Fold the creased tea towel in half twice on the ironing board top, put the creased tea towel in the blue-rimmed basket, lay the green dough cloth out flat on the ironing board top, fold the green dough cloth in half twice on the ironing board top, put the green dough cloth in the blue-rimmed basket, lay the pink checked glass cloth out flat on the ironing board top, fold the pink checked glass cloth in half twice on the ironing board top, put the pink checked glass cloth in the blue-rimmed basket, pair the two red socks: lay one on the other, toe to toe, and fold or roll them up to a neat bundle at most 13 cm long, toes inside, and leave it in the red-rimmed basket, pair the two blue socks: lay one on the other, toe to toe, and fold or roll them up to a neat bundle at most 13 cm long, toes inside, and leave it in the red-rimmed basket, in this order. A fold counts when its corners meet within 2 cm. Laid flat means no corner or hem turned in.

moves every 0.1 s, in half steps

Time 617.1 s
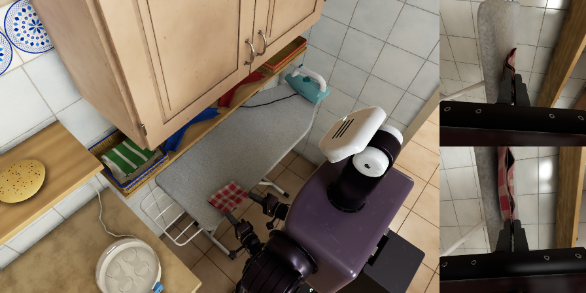C554 R525806409418513556490401508003e628741383 L501806386441513580491401509003e522747281

R471442517496500497500 L474442515499498494500
R471440517496500497500 L471442515497498495500
R468442516496502497500 L467442515496498497500
R464444514498502496500 L466444513496498497500
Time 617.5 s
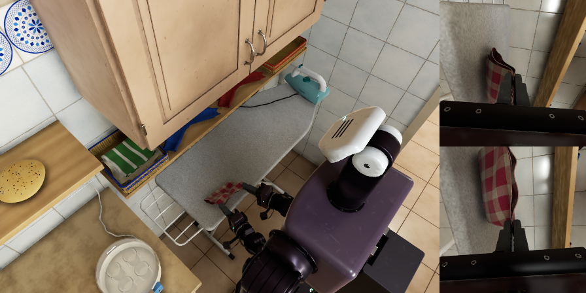C554 R518793413419517557488401511003e631738390 L494793390441517579488401512003e514746275

R463444512497500495500 L465444511497498495500
R464444509495500496500 L463442510497496495500
R463444507495502496500 L463442507496496497500
R466442508498502496500 L467442506496498497500
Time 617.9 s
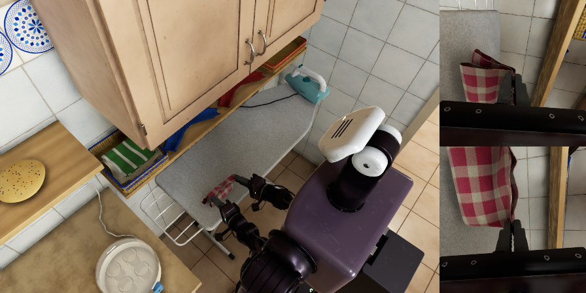C554 R509781416420521557484402514003e631737395 L486781392440521577484402514003e507744272

R468440507 L467442506499498498500e469490496
R469438505 L469440505501498502500
R469438505501500502500 L471438506502498504500
R471438504502500504500 L471436504502496504500
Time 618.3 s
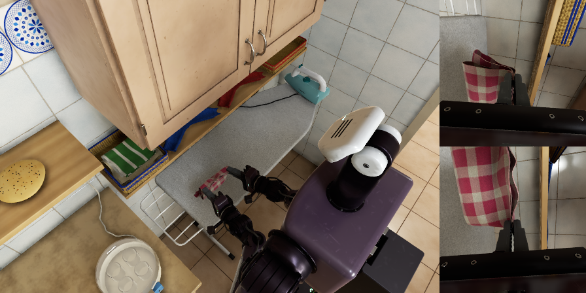C554 R502767417420521557484402514003e628737397 L479767394438520576485402514003e501742271

R471436504 L472436503501496502500
R472436503504500503500e478504514 L471436501501496502500
R473436500 L473436500504496503500
R473436500502500504500 L475438499
